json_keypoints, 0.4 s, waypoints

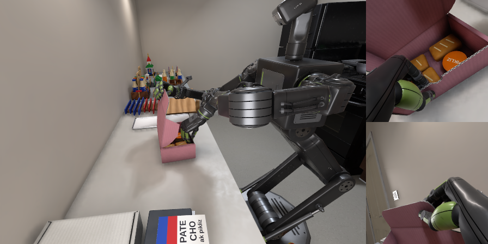R 551 -88 1083, 10 98 -16, 75 3 66, 0, tips 18 43 123, 21 56 126, 4 52 124, -12 52 120, -27 51 108. L 449 3 890, 0 -14 -99, -100 -3 0, 0, tips 16 -39 124, 17 -51 125, 4 -50 125, -12 -49 121, -28 -48 109. Base. Camera 518 688 1312, -6 -90 -44, -99 9 -5
{"right": {"points": [539.6, -205.6, 1101.7, 543.6, -88.0, 1076.0, 558.6, -87.3, 1089.2], "thumb": [17.9, 42.9, 123.2], "index": [21.3, 56.0, 126.2], "middle": [4.1, 51.7, 124.1], "ring": [-11.8, 51.8, 119.9], "little": [-26.6, 51.0, 108.3]}, "left": {"points": [448.4, 19.4, 1008.5, 438.5, 2.3, 889.7, 458.5, 2.8, 889.7], "thumb": [15.7, -39.1, 123.6], "index": [16.9, -51.0, 124.8], "middle": [4.4, -50.4, 124.7], "ring": [-12.0, -49.2, 121.1], "little": [-28.5, -48.1, 109.0]}, "base": [0.0, 0.0, 0.000]}

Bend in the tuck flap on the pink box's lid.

{"right": {"points": [531.7, -205.2, 1091.3, 541.0, -87.6, 1067.4, 553.0, -87.0, 1083.4], "thumb": [16.9, 69.9, 109.2], "index": [19.2, 33.7, 115.7], "middle": [4.1, 47.7, 122.1], "ring": [-11.8, 51.6, 119.8], "little": [-26.9, 50.6, 109.0]}, "left": {"points": [448.1, 20.0, 1002.1, 437.5, 3.2, 883.3, 457.5, 3.8, 883.1], "thumb": [18.7, -69.6, 107.9], "index": [20.3, -40.0, 120.2], "middle": [4.4, -43.4, 121.7], "ring": [-11.3, -45.0, 119.1], "little": [-28.3, -48.5, 108.8]}, "base": [0.1, 0.0, 0.000]}
